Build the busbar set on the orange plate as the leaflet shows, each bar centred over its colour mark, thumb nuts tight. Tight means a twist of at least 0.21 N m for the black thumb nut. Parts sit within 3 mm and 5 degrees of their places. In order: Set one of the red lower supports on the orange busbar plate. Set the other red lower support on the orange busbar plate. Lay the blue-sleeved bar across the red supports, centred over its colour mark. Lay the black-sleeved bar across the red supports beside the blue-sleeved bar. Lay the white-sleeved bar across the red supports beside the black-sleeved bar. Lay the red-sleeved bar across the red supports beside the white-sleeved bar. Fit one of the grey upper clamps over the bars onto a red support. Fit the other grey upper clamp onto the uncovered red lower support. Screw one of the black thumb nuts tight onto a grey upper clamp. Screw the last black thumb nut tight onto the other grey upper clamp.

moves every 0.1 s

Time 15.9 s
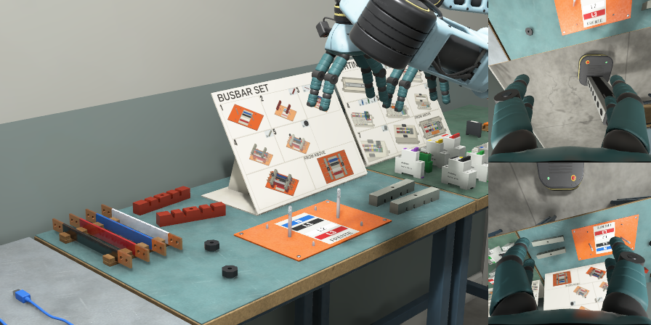C517 R593593657500600500414500449112t519434631i519566631m481566631r481434631e667549676 L549578598500600500586500551112t519566631i519434631m481434631r481566631e553536523

R502499500 L502499499
B501502499
B505508497
R501500499 B510517494
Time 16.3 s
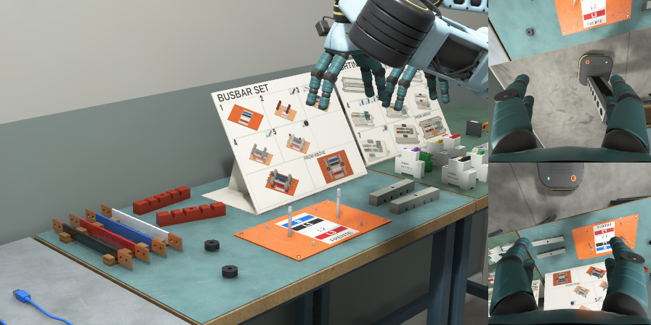C517 R592592658500600500414500449112t519434631i519566631m481566631r481434631e666549676 L548577598500600500586500551112t519566631i519434631m481434631r481566631e552536523

L498501500 B515527492
B519535489
B523542487
B527548484
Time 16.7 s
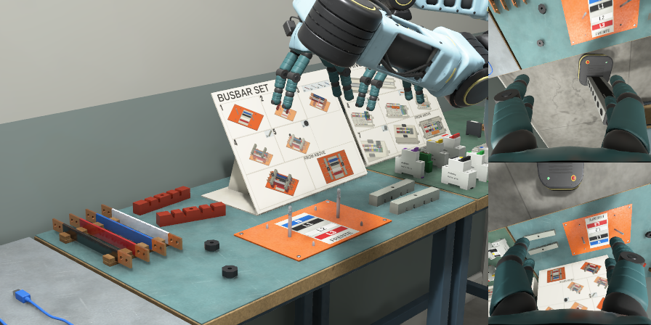C517 R579593659500600500412500452112t519434631i519566631m481566631r481434631e653549675 L533578601500600500588500548112t519566631i519434631m481434631r481566631e535536526

B530553482
B533556481
B534559480
B535561480
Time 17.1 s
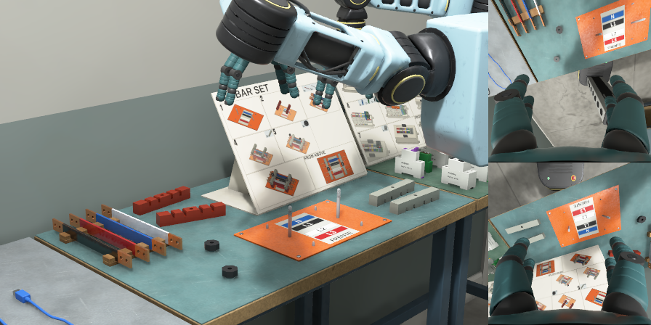C517 R558593664500600500410500456112t519434631i519566631m481566631r481434631e633549675 L508578608500600500590500544112t519566631i519434631m481434631r481566631e507536533

B535562480
B534560480
B532557481
B530553482
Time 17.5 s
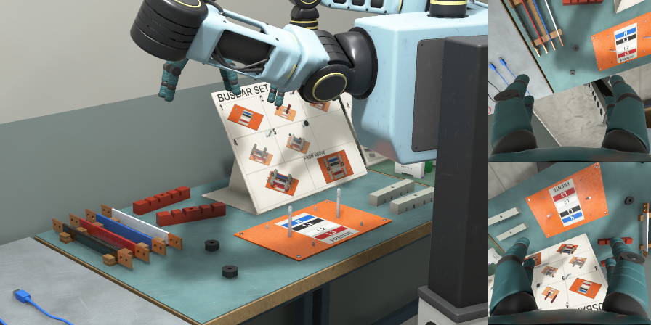C517 R531593670500600500407500462112t519434631i519566631m481566631r481434631e610549677 L479578618500600500593500538112t519566631i519434631m481434631r481566631e476536542

B528548484
B524542486
B520535489
B515528491
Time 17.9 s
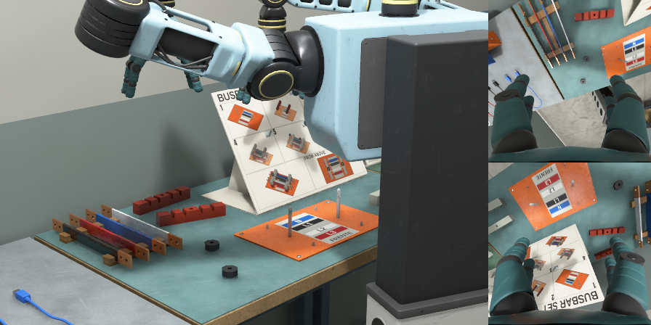C517 R518593675500600500406500465112t519434631i519566631m481566631r481434631e594549679 L463578624500600500594500535112t519566631i519434631m481434631r481566631e455536549

B510519494
B505510496
hold
hold
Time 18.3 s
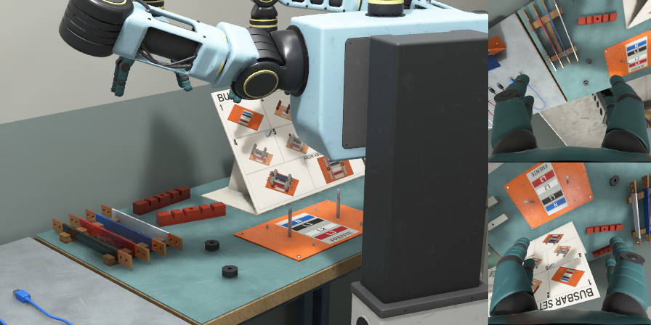C517 R513593676500600500406500467112t519434631i519566631m481566631r481434631e590549680 L458578626500600500594500533112t519566631i519434631m481434631r481566631e448536551

hold
hold
hold
hold
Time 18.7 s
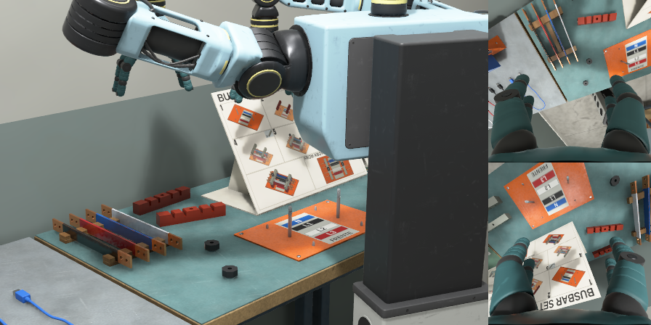C517 R513593676500600500406500467112t519434631i519566631m481566631r481434631e589549679 L458578626500600500594500533112t519566631i519434631m481434631r481566631e448536551

hold
hold
hold
hold
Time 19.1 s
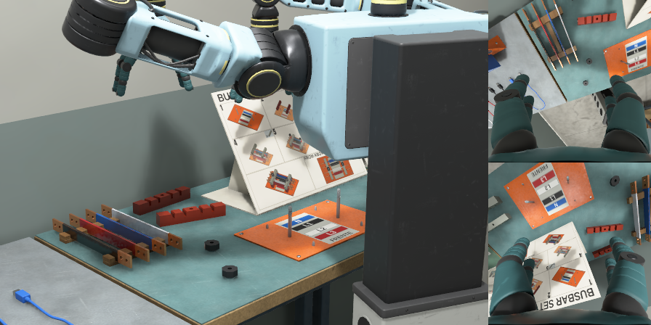C517 R514593676500600500406500467112t519434631i519566631m481566631r481434631e589549679 L459578626500600500594500533112t519566631i519434631m481434631r481566631e448536551

hold
hold
L500501500500498500500
L498509503501493499500e495510503
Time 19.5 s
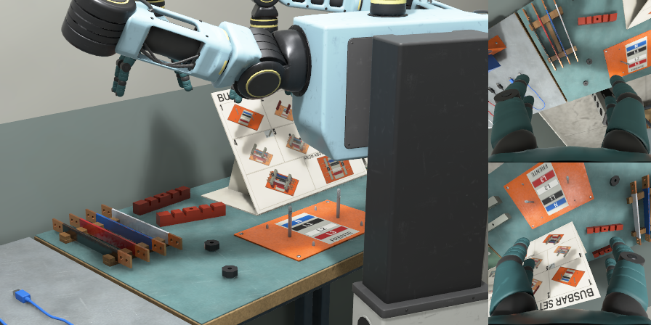C517 R513593676500600500406500467112t519434631i519566631m481566631r481434631e589549679 L458578626500600500594500534112t519566631i519434631m481434631r481566631e448536552

L493523508501483498500e489523507
L490542516501472496500e483540514
L491560525500462496500e479553523
L499574533499457497500e479560534
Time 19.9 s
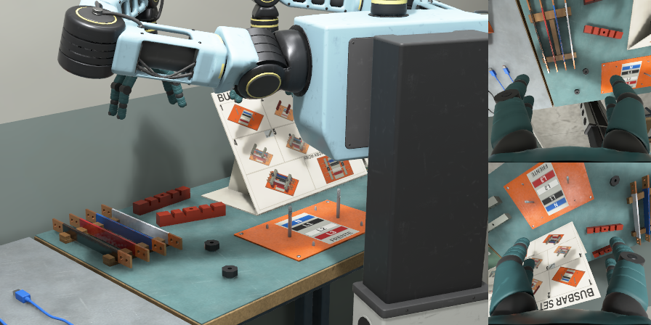C517 R514593676500600500406500467112t519434631i519566631m481566631r481434631e589549679 L455589630504600501583496556112t519566631i519434631m481434631r481566631e444546555

L512580539498457499500e482563544
L524578542497460502500e487558548
L531567539498467504500e494548551
L531552532499476506500e498534545
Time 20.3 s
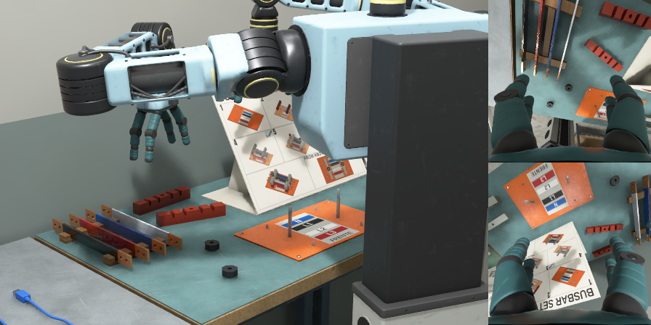C517 R513593676500600500406500467112t519434631i519566631m481566631r481434631e589549679 L461616644504600499547499588112t519566631i519434631m481434631r481566631e439565569

L524533522500484505500
L515518511
L507507504
hold
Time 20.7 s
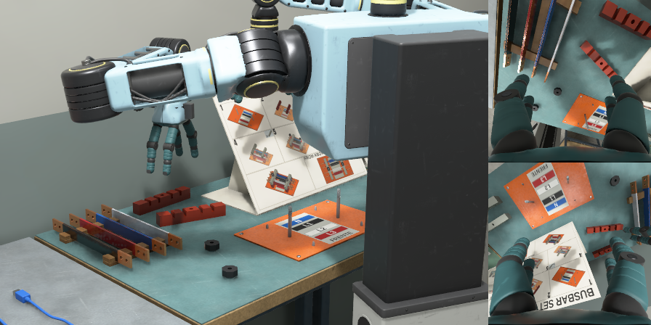C517 R513593676500600500406500467112t519434631i519566631m481566631r481434631e589549679 L465622649500600500538500593112t519566631i519434631m481434631r481566631e439570577

hold
hold
hold
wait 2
L502498498
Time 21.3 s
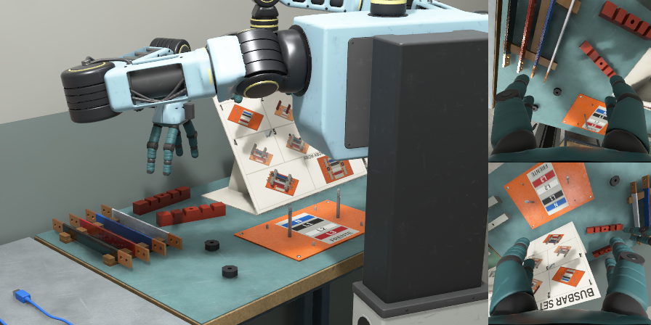C517 R513593676500600500406500467112t519434631i519566631m481566631r481434631e589549679 L465622649500600500538500593112t519566631i519434631m481434631r481566631e439570577

hold
hold
hold
hold
R510499506 L502501502500498501500t500488500i500512500m500512500r500488500
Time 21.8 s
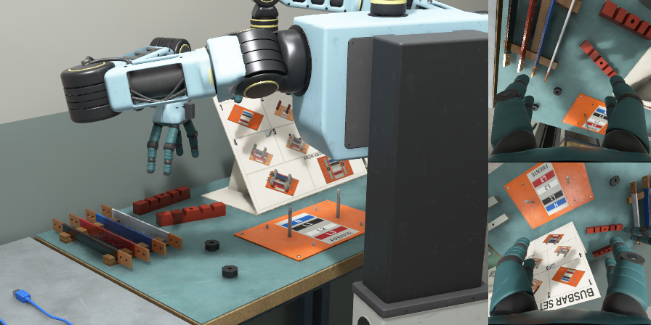C517 R513593676500600500406500467112t519434631i519566631m481566631r481434631e589549679 L465622648500600500538500593112t519566631i519434631m481434631r481566631e439570577

R520499514 L503504504500496501500
R535499527 L504505505500494500500t500489500i500511500m500511500r500489500
R547500536 L505506506500493500500t500489499i500510499m500510499r500490499
R556500543 L505507508500491500500t500489500i500511500m500511500r500489500
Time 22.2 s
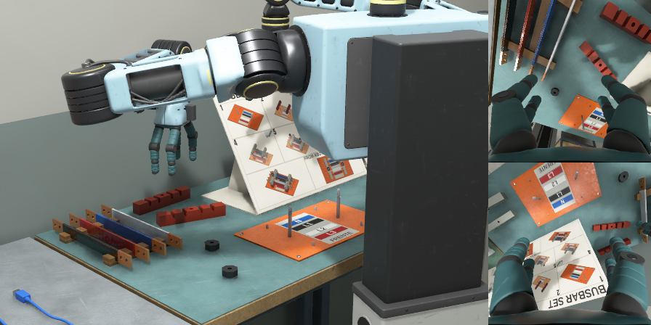C517 R521593683500600500406500467112t519434631i519566631m481566631r481434631e598550683 L466623650500600500533500594089t519552631i519447631m481447631r481553631e440572578

R560500545e553503512 L505509509500490500500t500489500i500511500m500511500r500489500
R561499546e554502508 L505511510500488500500t500488500i500512500m500512500r500488500
R560499546e552500504 L505512511501487500500t500488500i500511500m500511500r500489500
R560499547 L505513512501486501500t500488500i500511500m500511500r500489500
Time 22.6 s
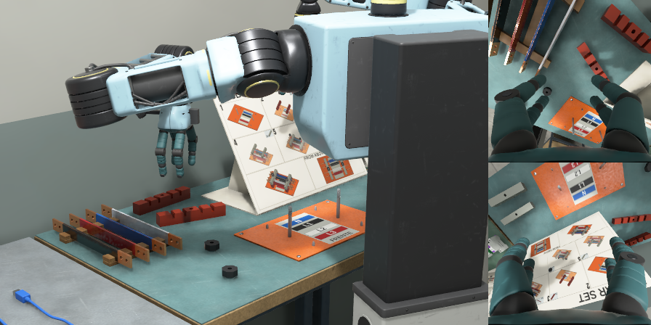C517 R538593696499600500406499467112t519434631i519566631m481566631r481434631e615551686 L467626653500600499523500597064t519539631i519459631m481459631r481541631e440574582

R560499547 L505514513500485501500t500488500i500512500m500512500r500488500
R559500546 L506514514500484501500t500495500i500512500m500512500r500488500
R556500543 L506515515500484500500t500495500i500505500m500505500r500495500
R547500535 L506515515501484500500t500499500
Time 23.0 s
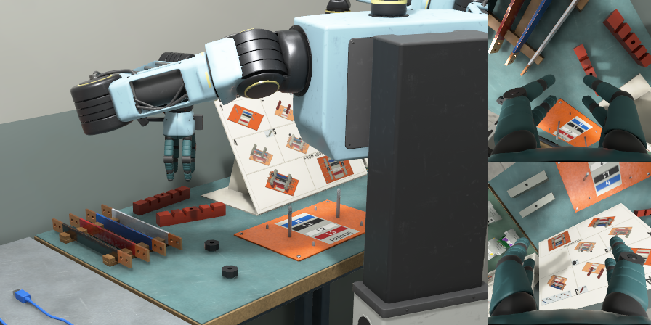C517 R559593712499600499406499467112t519434631i519566631m481566631r481434631e629552686 L469632658500600499504501600039t519527631i519472631m481472631r481528631e442578586

R535499526 L506515514501484500500t500493499i500508498m500508498r500492498
R521499514 L506514514501484500500t500499500i500502500m500502500r500498500
R510499506 L506514514500484500500t500495499i500509498m500509498r500491498
L505514514500485500500t500502500i500499500m500499500r500501500
